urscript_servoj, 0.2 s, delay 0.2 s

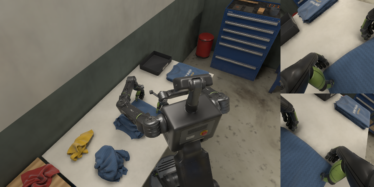R joints 64 13 -88 105 48 -100 143, 390 29 43, -12 38 -92, 60 -71 -37, 47, tips 15 16 124, 21 78 125, 4 78 125, -13 79 122, -28 81 110. L joints 69 20 -73 52 83 -76 -30, 566 137 42, -30 26 -92, -44 82 37, 48, tips 15 -15 124, 21 -78 126, 4 -78 125, -13 -79 122, -27 -81 110. Torso joints 435. Base. Camera -515 425 1294, 66 -18 -73, -32 -94 -6
servoj([1.1110, 0.2329, -1.5334, 1.8369, 0.8440, -1.7454, 2.4995]) # right
rq_move(129) # right
set_thumb([0.015, 0.016, 0.124]) # right
set_index([0.021, 0.078, 0.125]) # right
set_middle([0.004, 0.078, 0.125]) # right
set_ring([-0.013, 0.079, 0.122]) # right
set_little([-0.028, 0.081, 0.110]) # right
servoj([1.2080, 0.3505, -1.2755, 0.9126, 1.4474, -1.3244, -0.5192]) # left
rq_move(128) # left
set_thumb([0.015, -0.015, 0.124]) # left
set_index([0.021, -0.078, 0.126]) # left
set_middle([0.004, -0.078, 0.125]) # left
set_ring([-0.013, -0.079, 0.122]) # left
set_little([-0.027, -0.081, 0.110]) # left
set_torso([0.435])
set_base([0.000, 0.000, 0.0000])

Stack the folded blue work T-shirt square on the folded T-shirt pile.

servoj([1.0892, 0.2326, -1.5494, 1.8166, 0.8170, -1.7207, 2.4947]) # right
rq_move(128) # right
set_thumb([0.015, 0.015, 0.124]) # right
set_little([-0.028, 0.080, 0.110]) # right
servoj([1.1884, 0.3362, -1.2754, 0.8828, 1.4396, -1.3016, -0.5397]) # left
rq_move(127) # left
set_ring([-0.013, -0.078, 0.122]) # left
set_little([-0.027, -0.080, 0.110]) # left
set_base([0.000, 0.000, -0.0002])
